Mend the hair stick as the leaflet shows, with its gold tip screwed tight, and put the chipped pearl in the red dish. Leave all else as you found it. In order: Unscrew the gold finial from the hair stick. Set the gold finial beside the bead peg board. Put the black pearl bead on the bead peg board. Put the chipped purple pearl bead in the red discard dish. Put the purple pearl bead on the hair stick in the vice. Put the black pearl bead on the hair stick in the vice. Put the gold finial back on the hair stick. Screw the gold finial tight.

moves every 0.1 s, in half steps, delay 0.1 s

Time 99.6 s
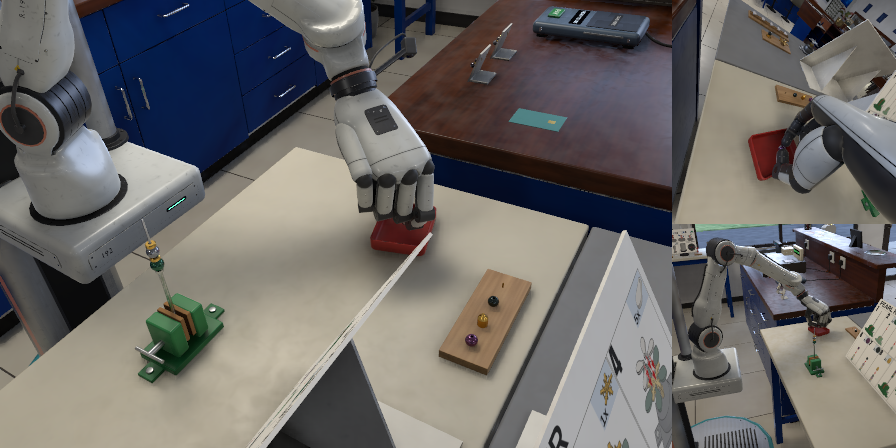C538 R517640430500600500544500410000t525551655i526580657m510564589r486561580l469559572e408525474

R498498499
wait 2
R498500499
R499502497
R501504498
R501506496
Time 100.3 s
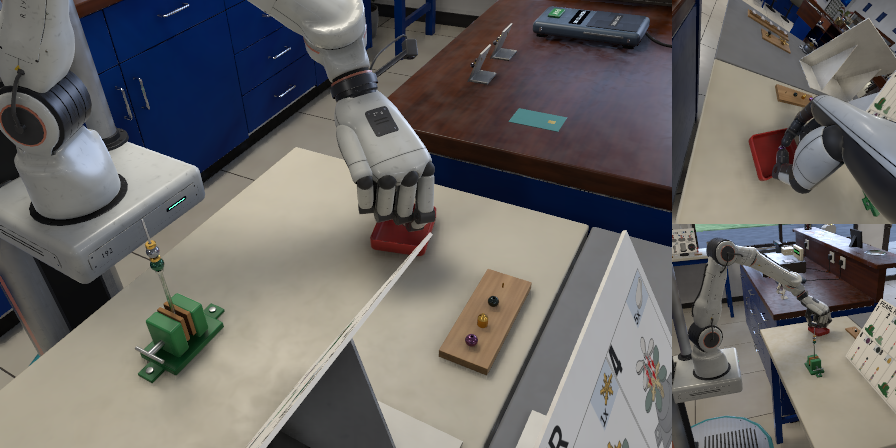C538 R517641430500600500544500410000t525551655i526580657m510564589r486561580l469559572e409526474

R501506498
R501506498
R501504498
R499502497
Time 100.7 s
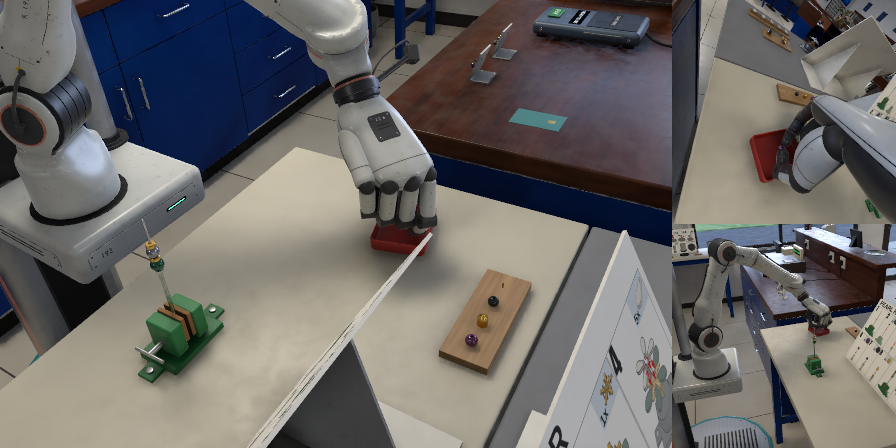C538 R518642430500600500544500410000t525551655i526580657m510564589r486561580l469559572e411526474

R498500499
hold
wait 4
R496496499
hold
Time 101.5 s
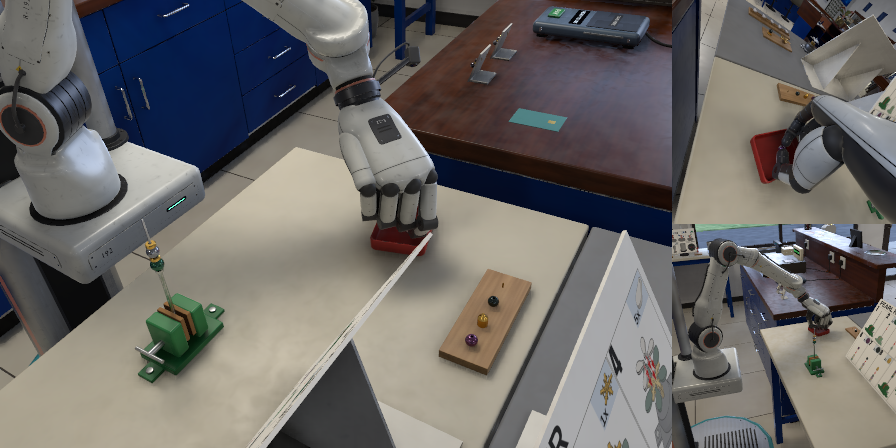C538 R518643430500600500544500410000t525551655i526580657m510564589r486561580l469559572e411526474

hold
hold
Rt500503499i501497499
Rt499500500i500499500
Rt500499500i500501500
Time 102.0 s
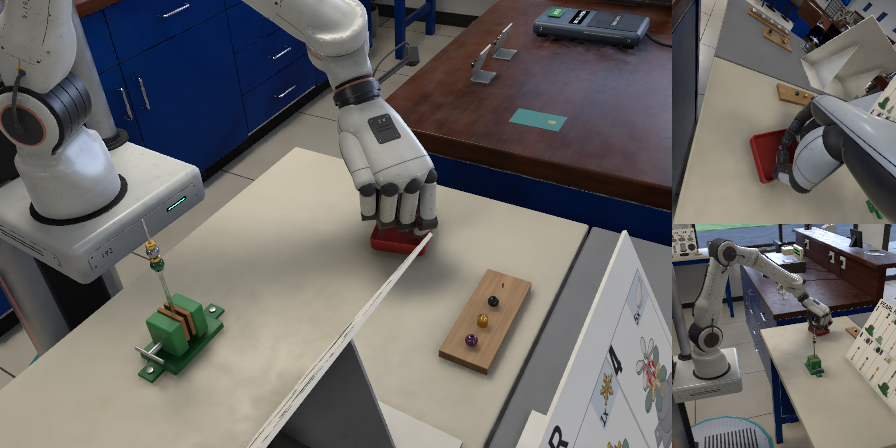C538 R518643429500600500544500410000t525551655i526580657m510564589r486561580l469559572e411526473

Rt500498500i499502500
Rt500497500i499504500m500500501r500500501l500500501
Rt500496500i499506500m500499507r500498506l500500504
Rm500497510r500498505l500499505
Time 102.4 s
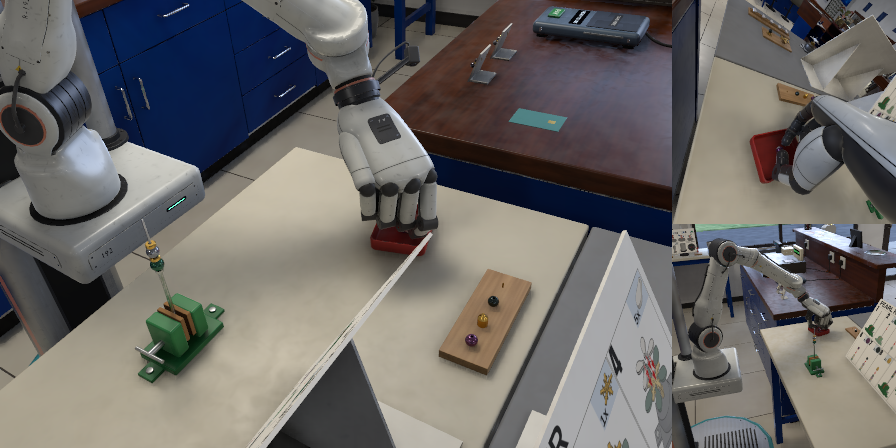C538 R518643429500600500544500410003t524549655i525583657m510564590r486560580l468559573e411526473

Rm499498511r500498509l501498505
Rm499500508l502496506
Rr500499507l502497505
Rm500500503r500500503l501498504
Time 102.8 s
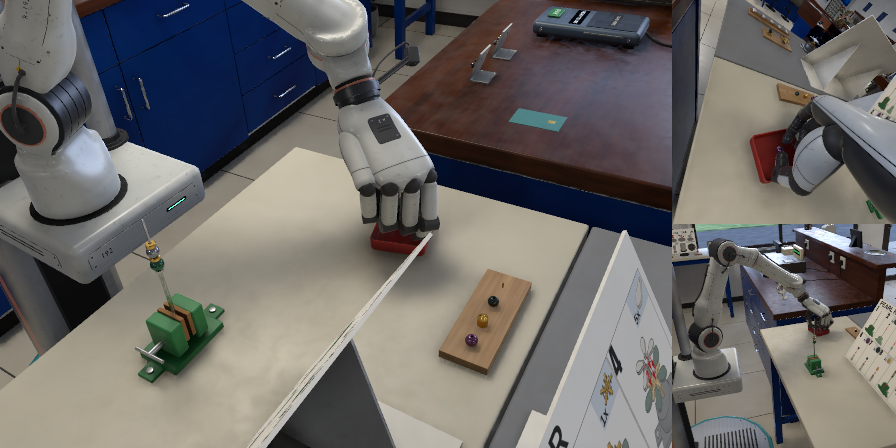C538 R518643429500600500544500410007t524546655i525587657m509562602r486558590l470556581e411526473

Rm500500503r500500503
Rl500501502
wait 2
R497492501500498500500t500498500i500502500
R497486501501494498500
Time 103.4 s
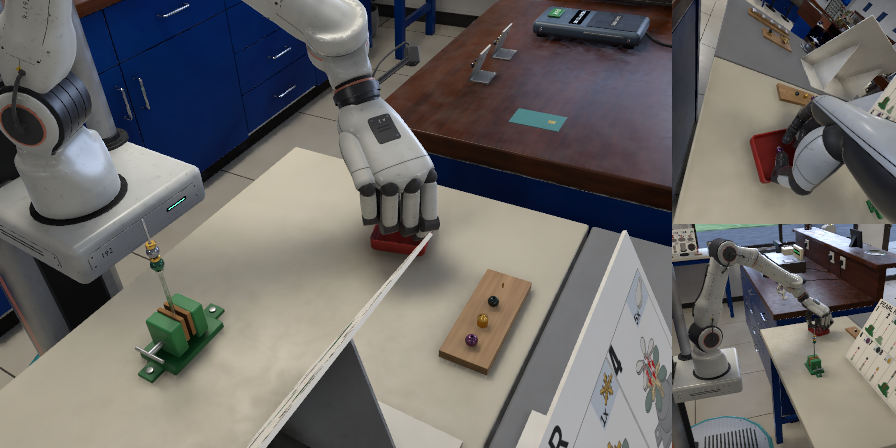C538 R518643429500600500544500410007t524546655i525587657m509561605r486558594l470556584e411526473

R498478499501494498500
R497474497500494500500
R498466493498494499500i500500499
R501460484498494499500
